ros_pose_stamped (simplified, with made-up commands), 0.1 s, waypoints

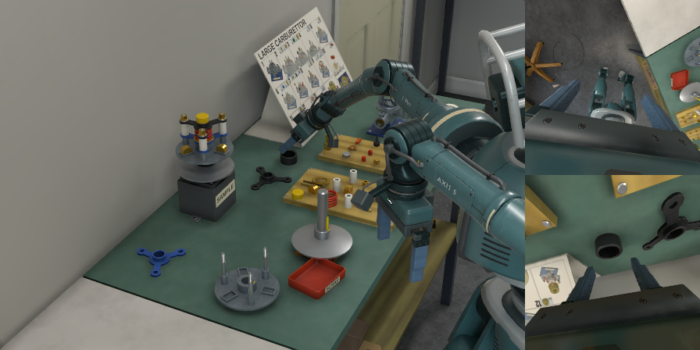R 189 -881 60, 43 -48 -76, 75 66 1, 64. L 340 93 393, 0 0 -100, 0 -100 0, 110. Base. Camera 866 1052 1198, -25 -82 -52, -95 31 -2
right_pose: {position: {x: 0.1885, y: -0.8808, z: 0.0603}, orientation: {x: 0.386, y: 0.856, z: -0.138, w: 0.315}}
right_gripper: {position: 0.0641}
left_pose: {position: {x: 0.3398, y: 0.0935, z: 0.3926}, orientation: {x: 1.000, y: 0.000, z: 0.000, w: 0.001}}
left_gripper: {position: 0.1100}
base: {forward: 0.0000, left: 0.0000, turn_left: 0.000}

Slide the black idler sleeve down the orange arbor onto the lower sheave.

right_pose: {position: {x: 0.1887, y: -0.8814, z: 0.0281}, orientation: {x: 0.386, y: 0.856, z: -0.138, w: 0.316}}
left_pose: {position: {x: 0.3400, y: 0.0932, z: 0.3924}, orientation: {x: 1.000, y: 0.000, z: 0.000, w: 0.001}}
base: {forward: 0.0001, left: 0.0001, turn_left: 0.000}
